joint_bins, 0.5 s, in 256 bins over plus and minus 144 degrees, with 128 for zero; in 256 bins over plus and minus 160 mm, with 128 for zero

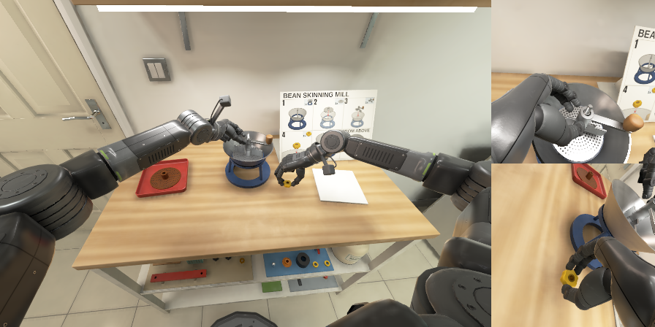R joints 67 74 -76 99 105 -51 -40, 447 -333 50, 0 0 -100, 57 82 0, 23, tips 15 29 123, 23 67 125, 6 67 125, -10 41 57, -21 40 52. L joints 88 1 -90 62 71 -34 80, 597 -207 175, -9 -71 -69, -99 10 4, 23, tips 15 -29 124, 24 -67 125, 7 -66 125, -11 -43 56, -22 -42 51. Torso joints 316. Base. Head -20 41. Camera 84 -32 554, 69 -25 -68, -34 -94 1

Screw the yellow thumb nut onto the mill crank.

129 128 129 128 128 126 129 20 128 128 128 128 128 128 128 128 128 127 129 128 128 129 127 132 136 131 134 135 124 123 117 128 136 128 128 122 128 128 120 128 128 129 133 128 129 133 127 128 128 128 128 128
